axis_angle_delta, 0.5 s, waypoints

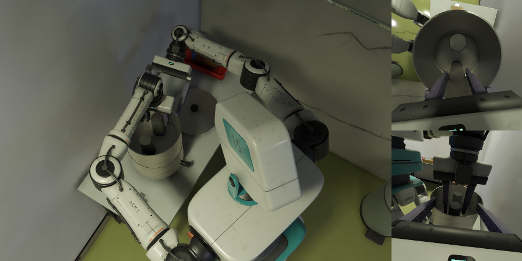R 510 -57 300, -44 84 -33, 89 47 0, 128. L 495 -34 253, 0 0 -100, 84 55 0, 56. Base. Camera -65 289 1696, 28 -25 -93, -68 -73 -1

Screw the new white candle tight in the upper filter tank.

right position: 0.0 0.0 -2.0; rotation: -0.87 -0.50 -0.04 2.7; gripper: 12.8
left position: 0.1 0.0 -0.1; rotation: -0.01 0.00 1.00 37.0
base: 0.0 0.0 0.0
